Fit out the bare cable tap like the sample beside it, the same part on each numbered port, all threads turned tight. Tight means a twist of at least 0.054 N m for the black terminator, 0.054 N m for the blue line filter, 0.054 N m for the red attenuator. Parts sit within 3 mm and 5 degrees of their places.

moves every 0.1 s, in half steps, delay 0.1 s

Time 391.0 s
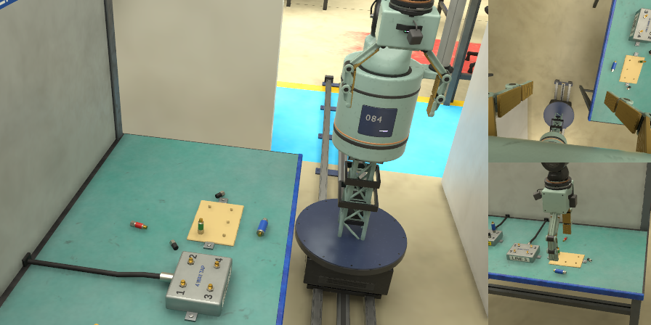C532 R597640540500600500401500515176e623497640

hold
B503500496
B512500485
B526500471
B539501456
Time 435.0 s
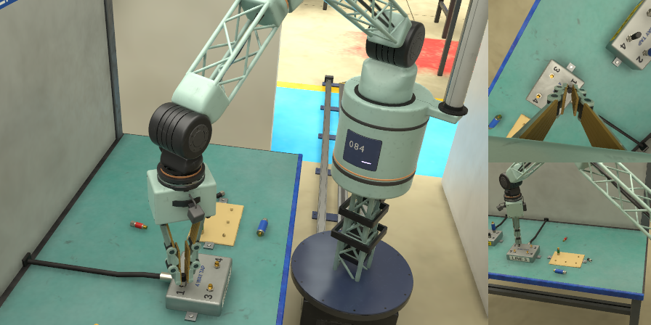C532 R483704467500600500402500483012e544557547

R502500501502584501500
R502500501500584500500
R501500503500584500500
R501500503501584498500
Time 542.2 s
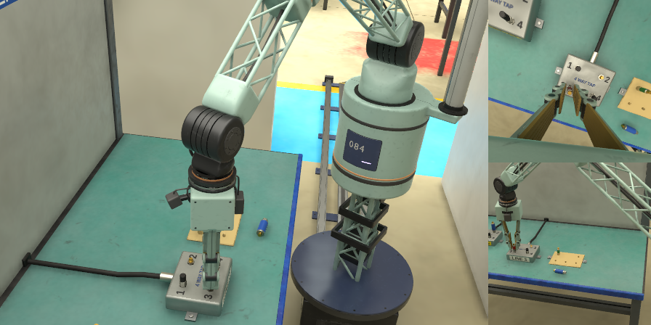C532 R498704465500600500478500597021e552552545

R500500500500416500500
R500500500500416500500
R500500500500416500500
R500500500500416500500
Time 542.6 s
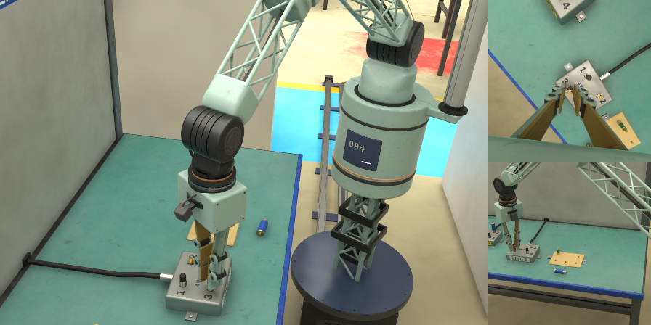C532 R497704465500600500426500567021e552552545

R502500501500416500500
R502500501500416500500
R500500500500416500500
R500500500500416500500
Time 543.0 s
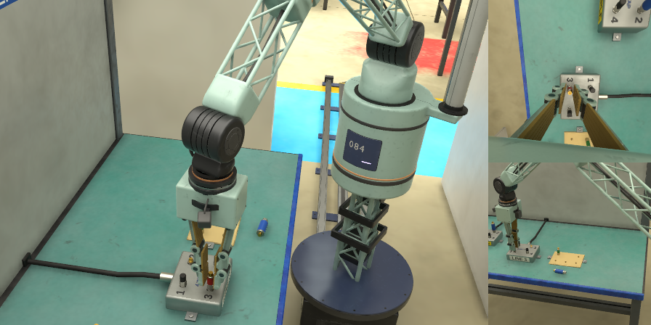C532 R498704465500600500401500513021e552552545

R500500500500416500500
R500500500500416500500
R500500500500416500500
R500500500500416500500
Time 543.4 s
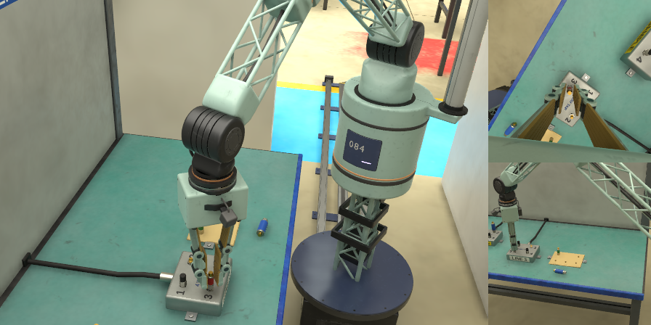C532 R498704465500600501411500453021e552552545

R500500500500416500500
R500500500500416500500
R500500500500416500500
R500500500498416499500
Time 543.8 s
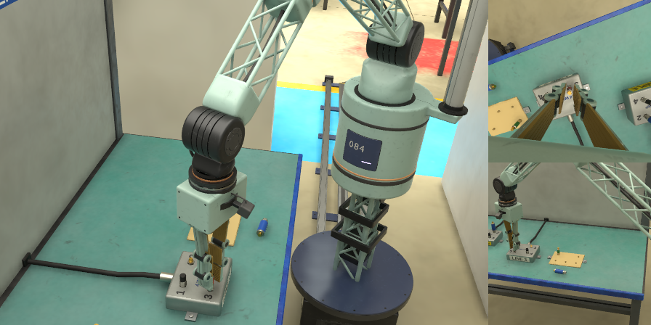C532 R498704465500600501454501411021e552552545

R500500500498416499500
R499500502500416500500
R500500500500416500500
R500500500500416500500
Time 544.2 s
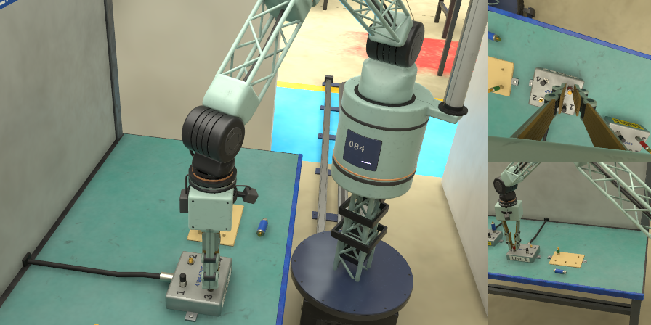C532 R498704465500600500513500401021e552552545

R500500500500416500500
R500500500500416500500
R500500500500426500500
R500500500500456500500
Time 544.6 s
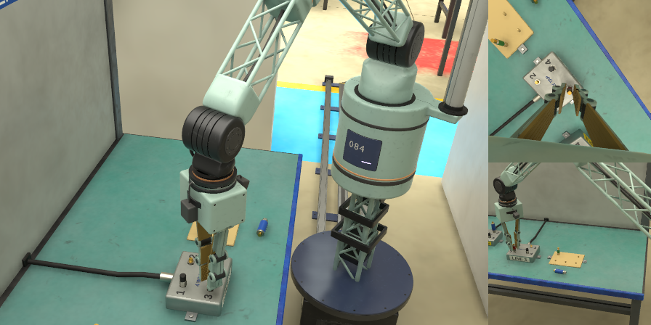C532 R498704465500600500566500425021e552552545

hold
hold
R500500500500516500479
R500500500500534500500
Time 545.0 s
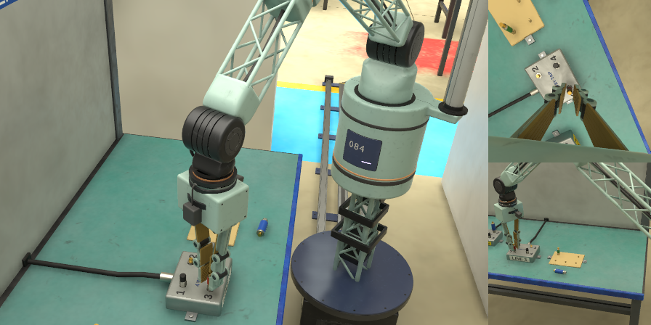C532 R498704465500600500568500427021e552552545

R500500500500558500500
R500500500500576500500
R500500500500584500500
R500500500500584500500
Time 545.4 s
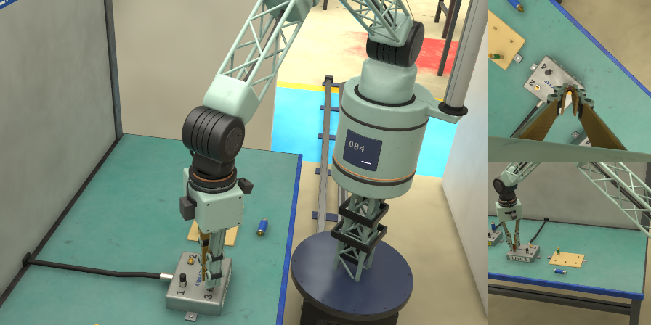C532 R498704465500600500525500403013e552552545

R500500500500584500500
R500500500500584500500
R500500500500584500500
R500500500500584500500
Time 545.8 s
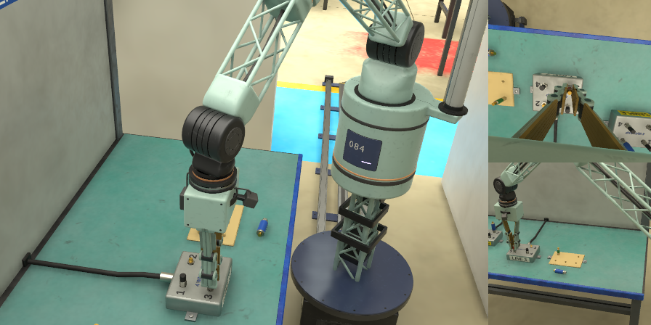C532 R498704465500600500473500404013e552552545

R500500500500584500500
R500500500500584500500
R500500500500584500500
R500500500500584500500
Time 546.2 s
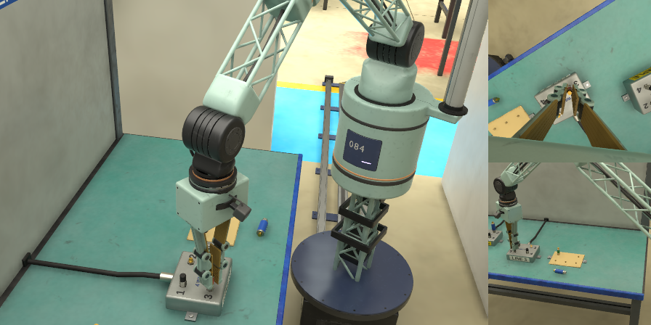C532 R498704465500600500418500443013e552552545

R500500500500584500500
R500500500500584500500
R500500500500584500500
R500500500500584500500
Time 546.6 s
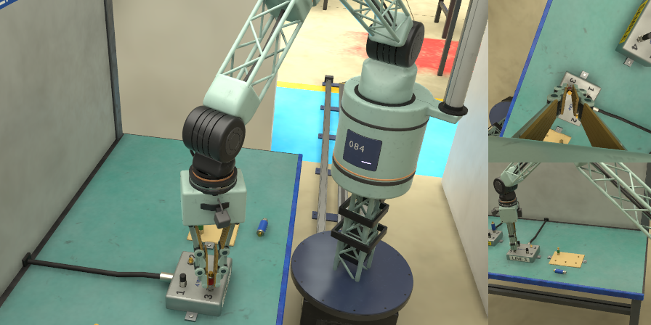C532 R498704465500600500400500500013e552552545

R500500500500584500500
R500500500500584500500
R500500500500584500500
R500500500500584500500
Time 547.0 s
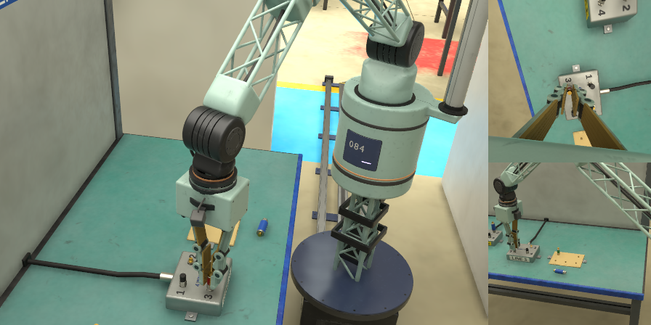C532 R498704465500600500414500551013e552552545

R500500500500584500500
R500500500500584500500
R500500500500584500500
R500500500500584500500
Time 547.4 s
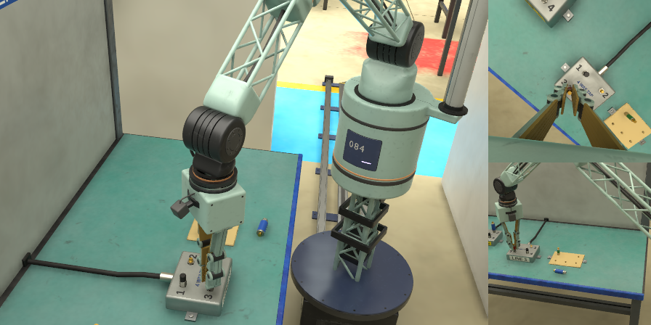C532 R498704465500600500465500594013e552552545

R500500500500584500500
R500500500500584500500
R500500500500584500500
R500500500500584500500
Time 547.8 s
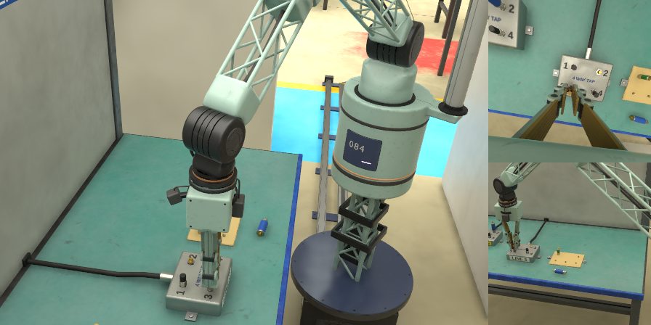C532 R498704465500600500525500597013e552552545

R500500500500584500500
R500500500500584500500
R500500500500584500500
R500500500500584500500
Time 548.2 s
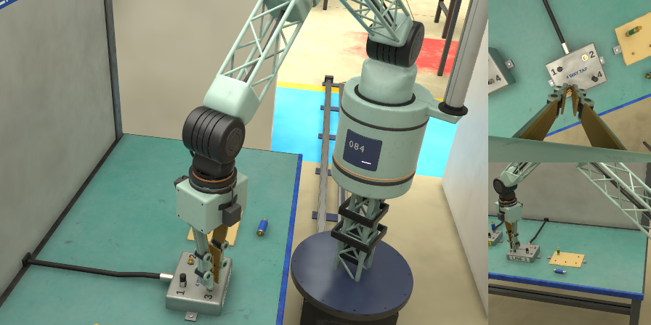C532 R498704465500600500576500565013e552552545

R500500500500584500500
R500500500500584500500
R500500500500584500500
R500500500500584500500
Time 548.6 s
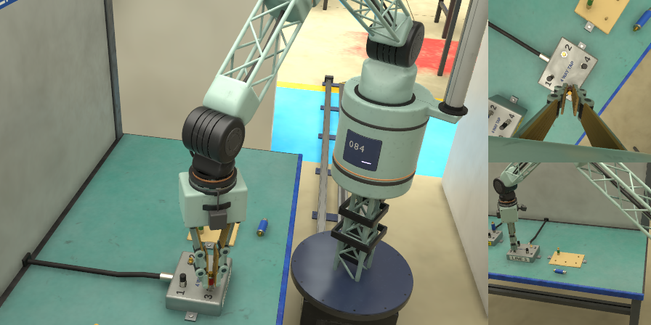C532 R498704465500600501600500510013e552552545

R500500500500584500500
R500500500500574500500
R500500500500544500500
hold
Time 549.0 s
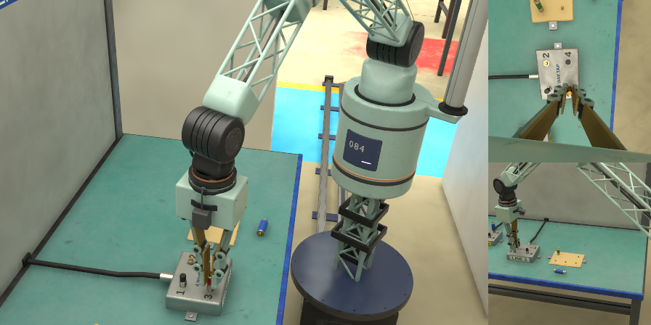C532 R498704465500600500593500463013e552552545

hold
R500500500500484500510
R500500500500466500508
R500500500500442500500
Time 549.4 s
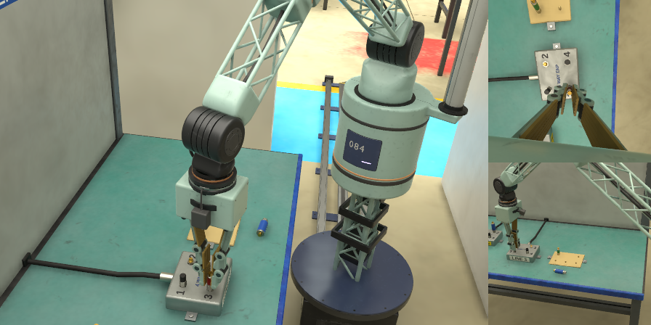C532 R498704465500600500596500471013e552552545

R500500500500424500500
R500500500500416500500
R500500500500414500500
R500500500500414500500
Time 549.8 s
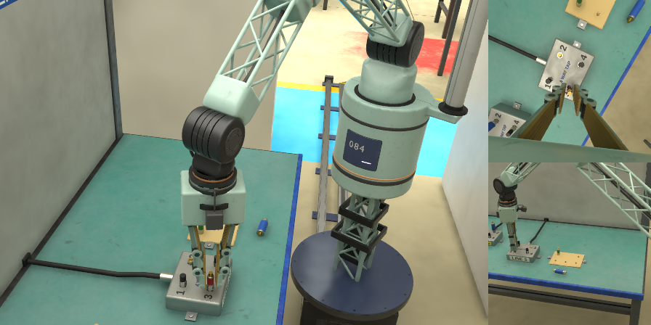C532 R498704465500600500598500520021e552552545

R500500500500414500500
R500500500500414500500
R500500500500414500500
R500500500500414500500
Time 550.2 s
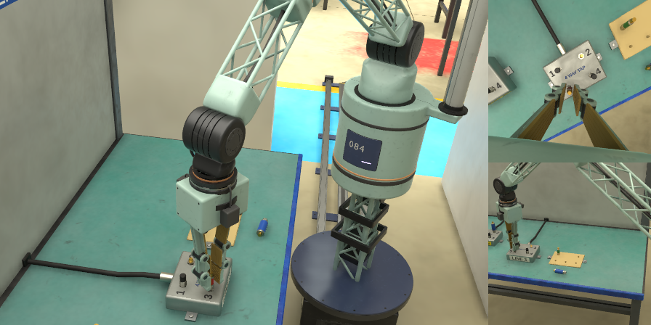C532 R498704465500600500568500574021e552552545

R500500500500414500500
R500500500500414500500
R500500500500414500500
R500498500500416500500
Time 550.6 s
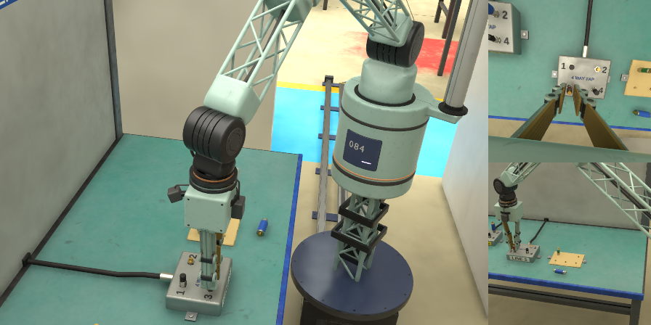C532 R498704465500600500504500600021e552552545

R500500500500414500500
R500500500500414500500
R500500500500414500500
R498500499500416500500
